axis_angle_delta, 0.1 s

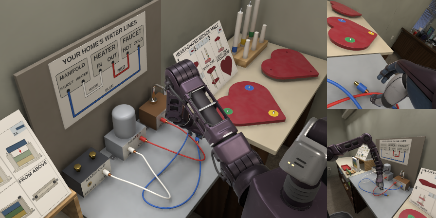R -31 -568 79, -10 -22 -97, -91 41 0, 33, tips 13 16 105, 20 62 106, 5 62 105, -8 34 55, -18 33 50. Base. Camera 493 279 1056, -31 -70 -65, -92 40 0

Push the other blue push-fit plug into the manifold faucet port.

position: 0.0 1.1 -1.1; rotation: 0.12 -0.04 -0.99 4.4; thumb: 0.0 -0.1 0.0; index: 0.0 0.0 0.0; middle: 0.0 0.0 0.0; little: 0.0 0.0 0.0
base: 0.0 0.0 0.0
